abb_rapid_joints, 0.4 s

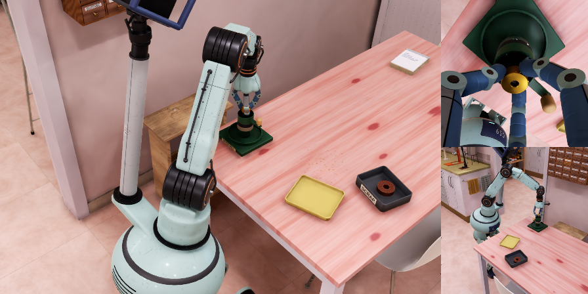R joints -33 17 98 -8 55 111, 403 256 883, 0 0 -100, 26 -96 0, 23, tips 0 -19 146, 19 4 146, -14 15 146. Torso joints 143. Base. Camera -628 -840 2056, 48 57 -67, 77 -64 0
MoveAbsJ [-32.6,17.4,98.3,-7.9,54.8,111.3], vmax, fine, tool0;
g_MoveTo 22.6;
Set_thumb [0.0,-18.8,145.6];
Set_index [18.7,3.6,145.8];
Set_middle [-13.7,14.6,146.2];
Set_torso [143.4];
Set_base [0.0,0.0,0.0];

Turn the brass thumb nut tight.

MoveAbsJ [-32.4,17.3,98.3,-7.7,55.0,114.4], vmax, fine, tool0;
g_MoveTo 7.9;
Set_thumb [0.5,-12.9,142.6];
Set_index [7.1,4.8,141.3];
Set_middle [-7.4,3.5,141.2];
Set_base [-0.2,0.0,0.0];
